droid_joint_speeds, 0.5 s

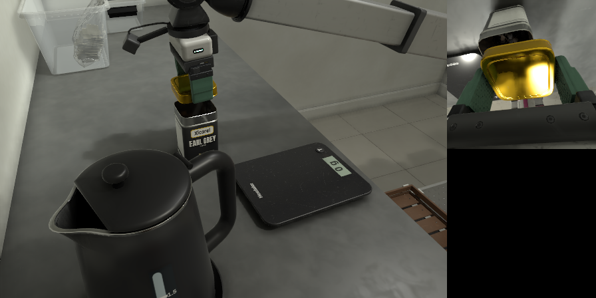R joints 2 105 322 332 -4 -108 -6, 1085 -55 156, -6 -7 -100, 4 -100 6, 81. Camera 1236 542 448, -27 -76 -59, -94 34 -1

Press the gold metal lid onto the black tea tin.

[-0.03, 0.00, 0.004, 0.004, -0.02, -0.01, 0.02, 0.36]
